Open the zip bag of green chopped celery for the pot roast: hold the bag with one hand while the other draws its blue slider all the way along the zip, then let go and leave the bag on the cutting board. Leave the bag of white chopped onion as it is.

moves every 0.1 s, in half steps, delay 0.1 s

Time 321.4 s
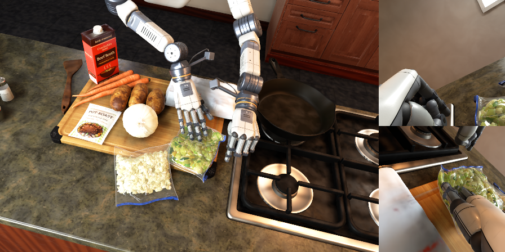C548 R521680421514599504527500404030t556604574i526643597m504654602r482644598l460623585e456613483 L543662370480584450505551586000t521456580i517452625m506456574r490460566l478461559e564628480

hold
Rr498493507
hold
hold
hold
Rr499494507
hold
hold
Rr498494506
hold
Rm507491509
hold
Rr499494506
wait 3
Rr498494506
hold
hold
Rm507491510
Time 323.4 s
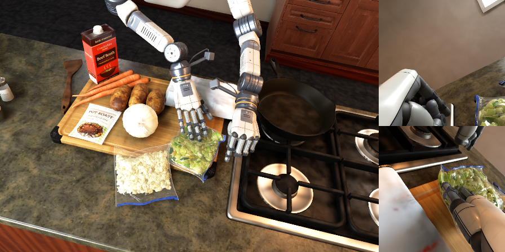C548 R521680421514599504527500404030t556604574i526643597m504654601r482645598l460623585e456613483 L543662370480584450505551586000t521456580i517452625m506456574r490460566l478461559e564628480

hold
Rm507490510
hold
hold
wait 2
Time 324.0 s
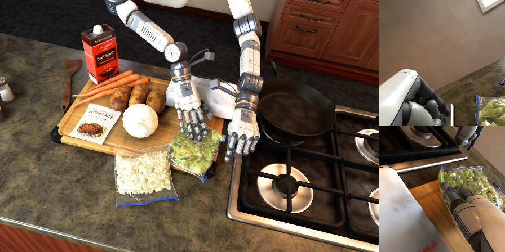C548 R521680421514599504527500404030t556604574i526643597m504654602r482645598l460623585e456613483 L543662370480584450505551586000t521456580i517452625m506456574r490460566l478461559e564628480

hold
hold
hold
Rm507490509
Rr498494505
hold
hold
Rr499495506
Rr499494507
Rr499494507
Rm506489510
Rr498495506
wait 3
Rm506490511
hold
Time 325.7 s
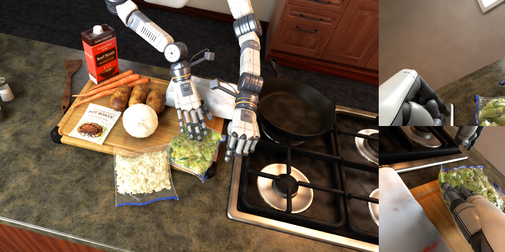C548 R521680421514599504527500404030t556604574i526643597m504653601r482645597l460623585e456613483 L543662370480584451505551586000t521456580i517452625m506456574r490460566l478461559e564628480

Rr498494506
Rm507489511
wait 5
Rm507489510
hold
hold
Rr498495505
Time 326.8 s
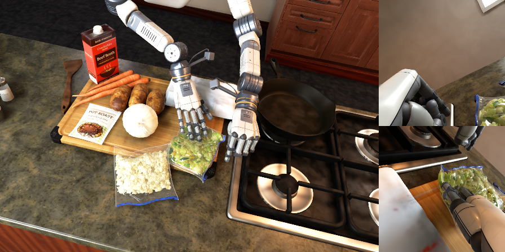C548 R521680421514599504527500404030t556604574i526643597m504653602r482645598l460623585e456613483 L543662370480584450505551586000t521456580i517452625m506456574r490460566l478461559e564628480

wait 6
Rr498496505
Rm508489510
hold
hold
hold
Rr498495505
Rm508489511r498494505
hold
hold
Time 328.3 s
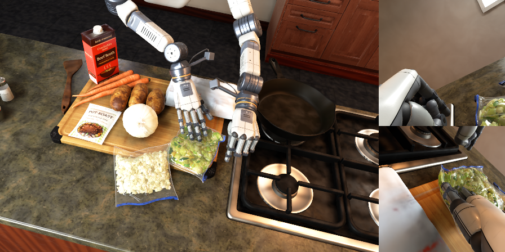C548 R521680421514599504527500404030t556604574i526643597m504654602r483645597l460623585e456613483 L543662370480584451505551586000t521456580i517452625m506456574r490460566l478461559e564628480

hold
hold
Rr497495506
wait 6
Rm508488512r498495506
hold
L504498502
R502512516512498502500 L510486514
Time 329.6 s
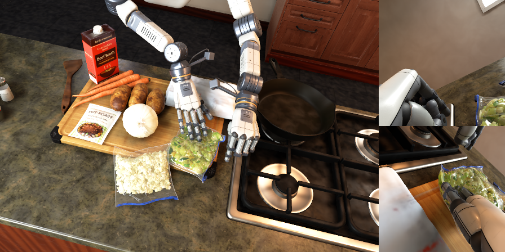C548 R521680421514599504527500404030t556604574i526643597m504654602r482645598l460623585e456613483 L543662370480584450505551586000t521456580i517452625m506456574r490460566l478461559e564628480

R507510520512500502500r497494506 L519472526
R511512526512502502500 L525458537
R513512530512506502500m507488510 L529450545
R515512532512508502500 L531448547
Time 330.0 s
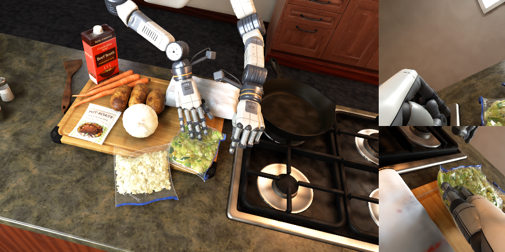C548 R523679423514599504524500403030t556604574i526643597m505653602r483645598l460623585e456613483 L547654377480584450505552586000t521456580i517452625m506456574r490460566l478461559e572629488

R515514532510508502500r497494505 L527452543500500500500
R513514530510508500500m506489510 L521464533
R511514524510506500500 L513478520
R504512516m505490510 L506492508
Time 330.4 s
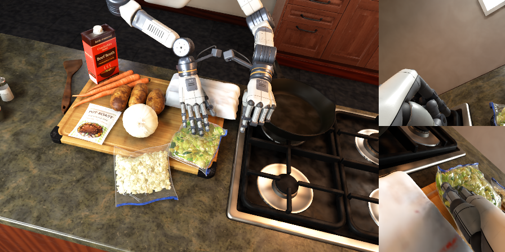C548 R526679427515599503517500401029t556604574i526643597m506652603r483644597l460623585e457614484 L552645385480584450505552585000t521456580i517452625m506456574r490460566l478461559e579628495

hold
Rm505490509r496495506
Rm504491509 L500500498
hold
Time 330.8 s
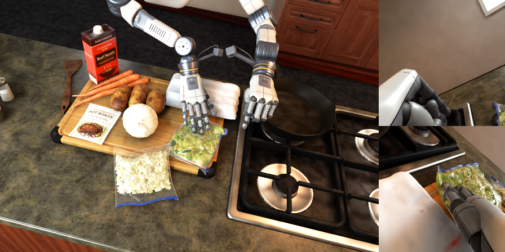C548 R526679428515599503516500401029t556604574i526643597m506653603r483645597l460623585e457614484 L553644386480584450506551586000t521456580i517452625m506456574r490460566l478461559e579628495

hold
Rm504491509
R500512508
hold
hold
R500512508510500500500m504491508r496494506
hold
Rm504492508
hold
hold
Rm504492508
Rr497493507
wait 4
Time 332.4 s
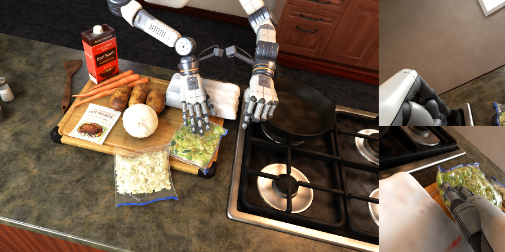C548 R526679428515599503516501401029t556604574i526643597m504653602r482645597l460623585e458614484 L553644386480584450506551586000t521456580i517452625m506456574r490460566l478461559e579628495

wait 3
Rr497492508
Rm504493508
hold
Rm504492508
hold
Rm504492507
Rr498492508
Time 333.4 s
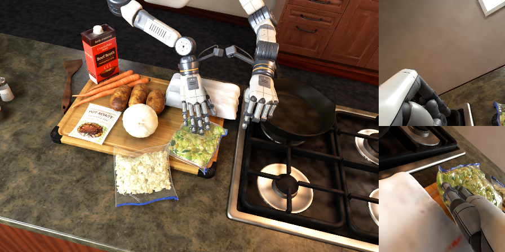C548 R526679428515599503516501401030t556604574i526643597m504653602r482645597l460623585e458614484 L553644386480584450506551586000t521456580i517452625m506456574r490460566l478461559e579628495

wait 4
Rm504493508
hold
hold
hold
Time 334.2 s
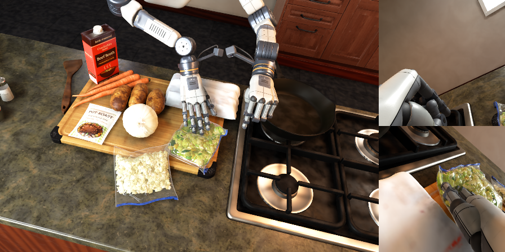C548 R526679428515599503516501401030t556604574i526643597m504653602r482645597l460623585e458614484 L553644386480584450506551586000t521456580i517452625m506456574r490460566l478461559e579628495

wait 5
Rr498492509
hold
hold
Rm504492507
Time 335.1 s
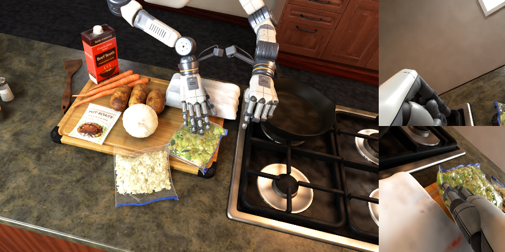C548 R526679428515599503516501401030t556604574i526643597m504654602r482645598l460623585e458614484 L553644386480584450506551586000t521456580i517452625m506456574r490460566l478461559e579628495

Rr498492507
hold
Rr499492507
hold
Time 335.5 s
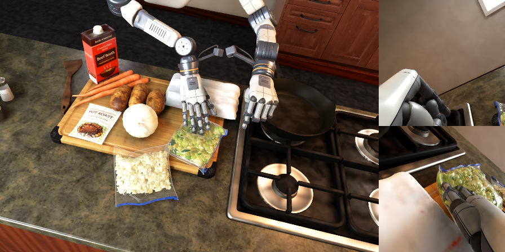C548 R526679428515599503516501401029t556604574i526643597m505653602r482645597l460623585e458614484 L553644386480584450506551586000t521456580i517452625m506456574r490460566l478461559e579628495

hold
Rm503493508
hold
Rr498493508
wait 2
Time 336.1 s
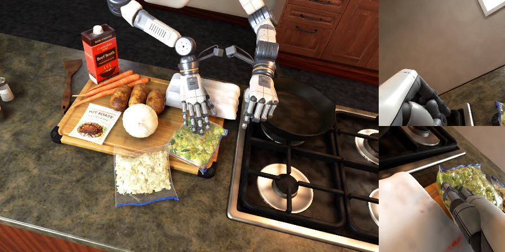C548 R526679428515599503516501401030t556604574i526643597m505653602r483645597l460623585e458614484 L553644386480584450506551586000t521456580i517452625m506456574r490460566l478461559e579628495

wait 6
Rr497492507
hold
Rm503493508
hold
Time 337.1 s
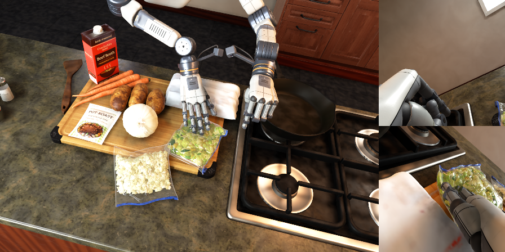C548 R526679428515599503516501401030t556604574i526643597m504654602r482645597l460623585e458614484 L553644386480584450506551586000t521456580i517452625m506456574r490460566l478461559e579628495

hold
hold
Rm503493507r498492508
hold
Rm503492507
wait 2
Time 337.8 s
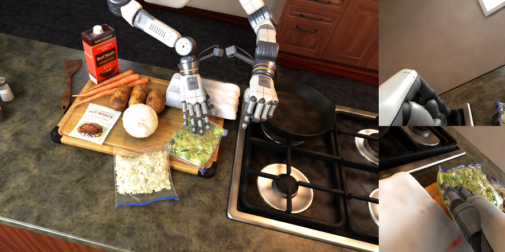C548 R526679428515599503516501401030t556604574i526643597m504653602r482645597l460623585e458614484 L553644386480584450506551586000t521456580i517452625m506456574r490460566l478461559e579628495

Rm503493507
Rr498492509
hold
hold
hold
Rm503493508
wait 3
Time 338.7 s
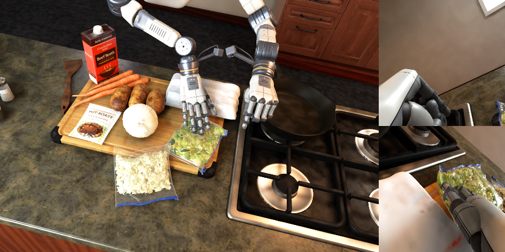C548 R526679428515599503516501401030t556604574i526643597m504653602r482645598l460623585e458614484 L553644386480584450506551586000t521456580i517452625m506456574r490460566l478461559e579628495

Rr498492508
hold
Rm504493507
hold
hold
hold
Rr498492507
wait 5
Rm505493507r497492508
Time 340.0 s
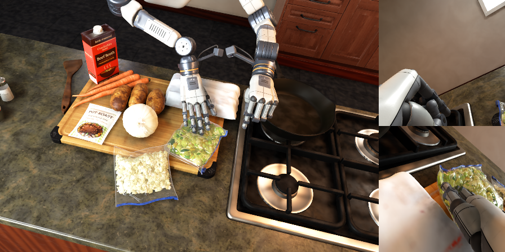C548 R526679428515599503516501401030t556604574i526643597m504653602r482645597l460623585e458614484 L553644386480584450506551586000t521456580i517452625m506456574r490460566l478461559e579628495

R498510510
R498504510
R498498508
R498494508m504493507r497493507
R500488506
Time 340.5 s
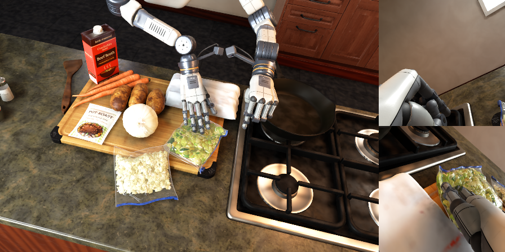C548 R526678429515599504517502401029t556604574i526643597m505652604r482642600l460623585e457613483 L553645386480584451506551586000t521456580i517452625m506456574r490460566l478461559e579628495

R500480504m503495505r497496504
R498474504m502497504r498498502
R498462502m501499502r499500500
R498448500m499502499r501504496
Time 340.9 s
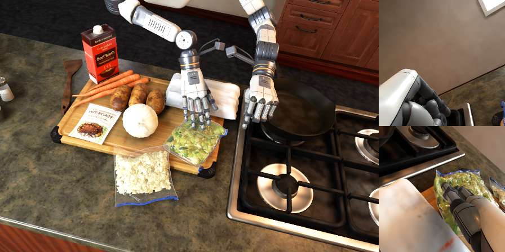C548 R526672429515599507516504401027t556604574i526643597m508648608r480639603l460623585e455611482 L553645386480584451506551586000t521456580i517452625m506456574r490460566l478461559e579628495

R500434500m497504496r502505495
R500426500m497503496r502505495
R500430502m498501498
R500438502m499502497
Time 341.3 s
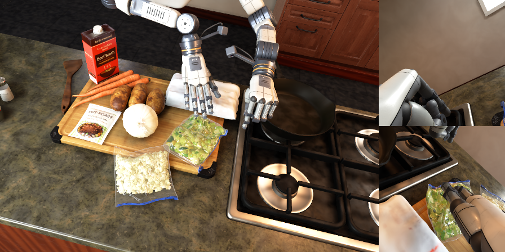C548 R526657429515599507516504401028t556604574i526643597m505650607r482645598l460623585e452604479 L553644386480584451506551586000t521456580i517452625m506456574r490460566l478461559e579628495

R500452500
R500470500e498472492
R500486500
hold
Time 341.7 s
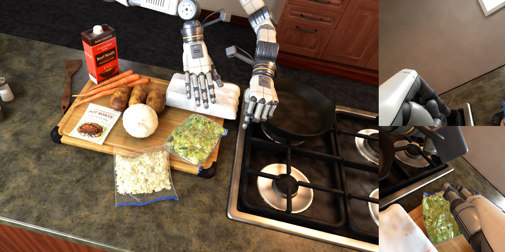C548 R526650429515599507516504401028t556604574i526643597m505650606r482645598l460623585e452598477 L553644386480584450506551586000t521456580i517452625m506456574r490460566l478461559e579628495

hold
R478496507500502500500
R452490517500506502500
R427484526502510500500
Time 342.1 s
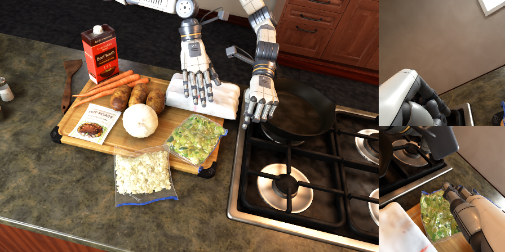C548 R521648431515599507514504401028t556604574i526643597m505650606r482645598l460623585e446598477 L553645386480584451505551586000t521456580i517452625m506456574r490460566l478461559e579628495

R411480530502512500500
R405478532502514500500
R403478534502514502500e412496520
R401478535502514502500
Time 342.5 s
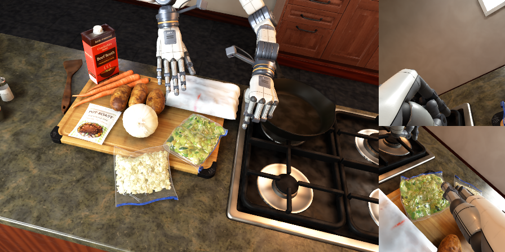C548 R501644438515599505504505400028t556604574i526643597m505650606r482645598l460623585e427596479 L553645386480584451506551586000t521456580i517452625m506456574r490460566l478461559e579628495

R403478534502514500500
R403478534502514500500
R403478534502514500500
R401478535502514502500
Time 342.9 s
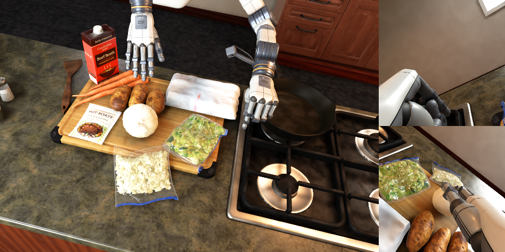C548 R480639445516599504493505400028t556604574i526643597m505650606r482645598l460623585e408594488 L553645386480584451506551586000t521456580i517452625m506456574r490460566l478461559e579628495

R401478535502514502500
R401476535502514500500
R409478532502512500500
R427482526500510500500
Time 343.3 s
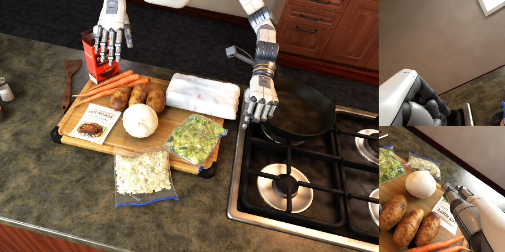C548 R459634453516599503483505402028t556604574i526643597m505650606r482645598l460623585e393591503 L553644386480584451506551586000t521456580i517452625m506456574r490460566l478461559e579628495

R448488517500508500500
R474494509
R492498502
hold
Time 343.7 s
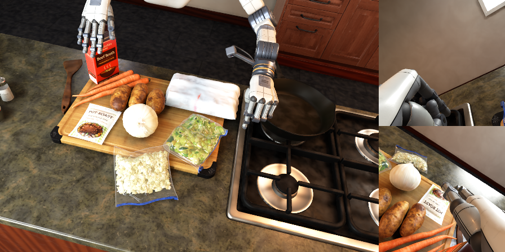C548 R452632455517599502480505402028t556604574i526643597m505650606r482645598l460623585e388589509 L553645386480585451506551586000t521456580i517452625m506456574r490460566l478461559e579628495

hold
Lt502498501i499495502m500500501
Lt514487507i498469504m500501515r500501507l500500502
Lt527472508i501437496m498471545r498492533l499500515
Lt531461502i508419477m497418543r495450553l492477541
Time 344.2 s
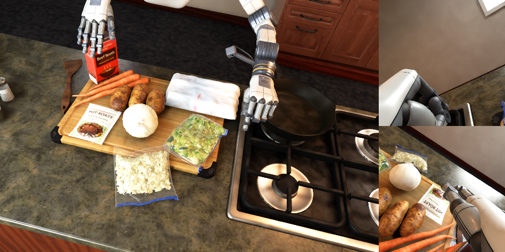C548 R452632455516599502480505402028t556604574i526643597m505650606r482645598l460623585e388589509 L553645386480585451506551586000t535443588i515423629m505455596r490461578l478462564e579628495

Lt523458490i507436470m499399513r492406530l482434535
Lt510467482i508467477m501426485r492407495l484422511
Lt500481487i505489489m501469482r498444476l487442485
Lt498492492m500490491l499480488
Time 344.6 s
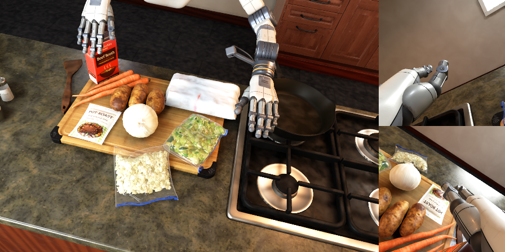C548 R452632455516599502480505402028t556604574i526643597m505650606r482645598l460623585e388589509 L553645386480584451506551586026t559399575i525362604m504354608r481360602l460385594e579628495

Lt497497499i502496495m500494494l501494494
L488502500504498500500m500495495l501496495
L464504501512498500500i501495494m500497497
L436506502520498499500t499500501
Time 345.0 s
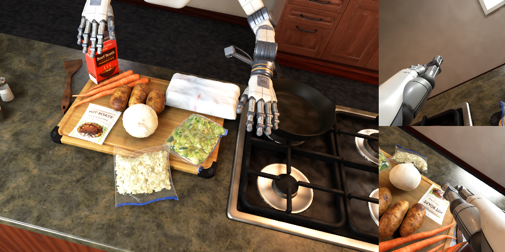C548 R453632455516599502480505402028t556604574i526643597m505650606r482645598l460623585e388589509 L549645386480586454505548588027t556396574i526361602m504347602r482355598l460378586e577629493

L412508502528496497500
L400512503532494497500
L396514503532494497500i500497496
L396520503534496497500
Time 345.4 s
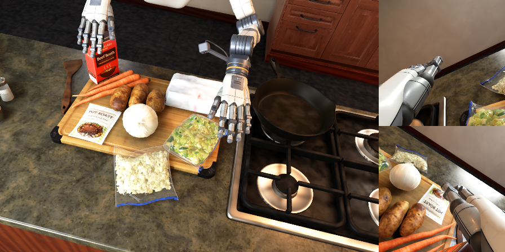C548 R452632455516599502480505402028t556604574i526643597m505650606r482645598l460623585e388589509 L529648387483595473502527596028t555396575i527360601m504347602r482355598l460377585e564630482

L398524503534496497500
L400530503532496497500
L402536504532496499500
L406546504534496499500
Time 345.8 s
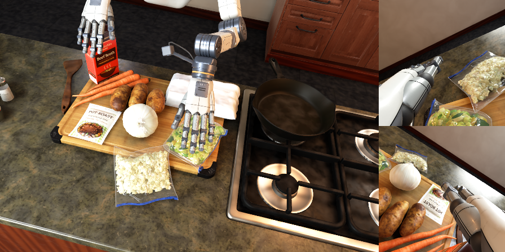C548 R452632455516599502480505402028t556604574i526643597m505650606r482645598l460623585e388589509 L507655389485599498499502600028t555396575i526360601m504347602r482355598l460377585e546627472

L414556504532496497500
L430558504528496497500
L454550503520496497500
L478534503512498500500
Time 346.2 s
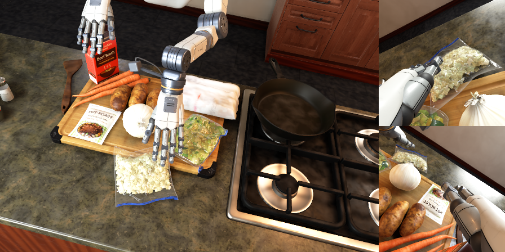C548 R452632455516599502480505402028t556604574i526643597m505650606r482645598l460623585e388589509 L493666390487598518496481598028t555396575i526360601m504347602r482355598l460377585e530619466

L492516502
hold
hold
hold
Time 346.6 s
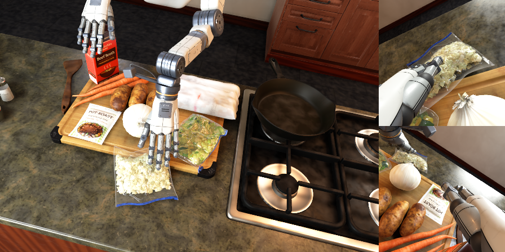C548 R452632455516599502480505402028t556604574i526643597m505650606r482645598l460623585e388589509 L492668391487597520496479598028t555396575i526360601m504347602r482355598l460377585e528618465

hold
hold
hold
L502500500
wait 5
L500516502
